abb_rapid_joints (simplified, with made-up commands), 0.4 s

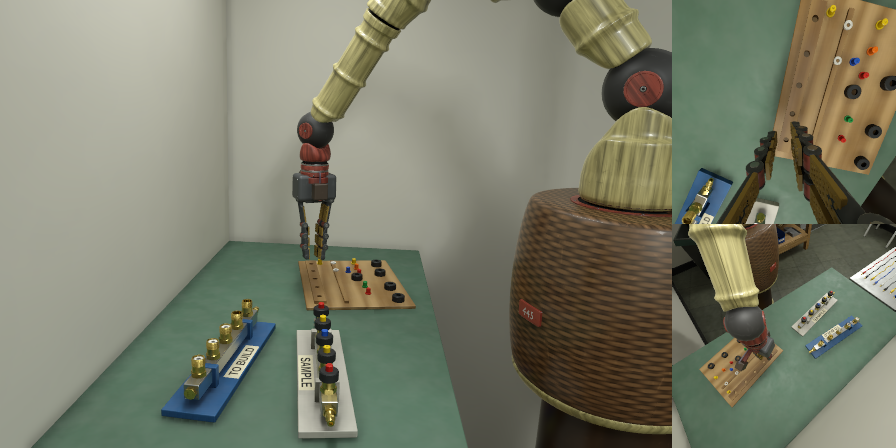R joints 46 39 31 75 1 35 -144, 473 -461 954, 0 1 -100, -99 -11 0, 20. Torso joints 410. Base. Camera 771 769 1333, -27 -93 -24, -96 27 3
MoveAbsJ [46.5,39.3,31.0,74.9,0.9,35.0,-143.5], v10, fine, tool0;
g_MoveTo 20.0;
Set_torso [410.0];
Set_base [0.0,0.0,0.0];

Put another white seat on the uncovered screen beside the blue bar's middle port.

MoveAbsJ [54.7,43.0,29.1,70.6,0.0,37.6,-144.5], v300, fine, tool0;
Set_base [0.0,-0.2,0.0];
